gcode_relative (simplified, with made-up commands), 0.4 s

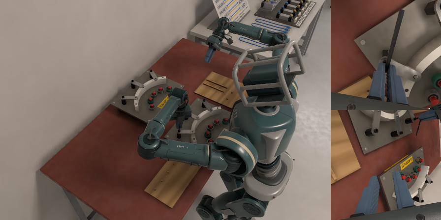R 462 -297 207, 0 71 -71, 1 71 71, 24. L 381 89 89, 0 1 -100, -68 -74 0, 5. Base. Camera -160 873 1239, 42 -53 -74, -80 -59 -3

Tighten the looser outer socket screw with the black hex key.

T2 G91 G1 X0.2 Y0.3 Z5.0 A0.0 B-0.3 C9.0 S0.2
